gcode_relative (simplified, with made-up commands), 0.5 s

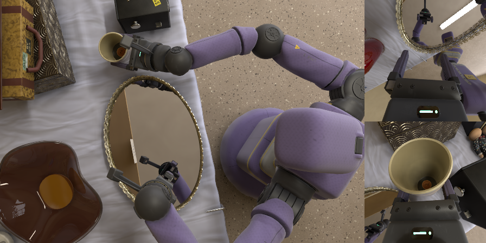R 628 69 116, 86 26 -43, 36 -92 15, 59. L 346 292 166, 0 0 -100, 0 -100 0, 68. Camera 362 164 968, 4 -4 -100, -83 -56 -1

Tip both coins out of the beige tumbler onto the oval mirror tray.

T1 G91 G1 X-48.2 Y32.4 Z11.1 A-17.7 B-6.0 C9.2 S53.3
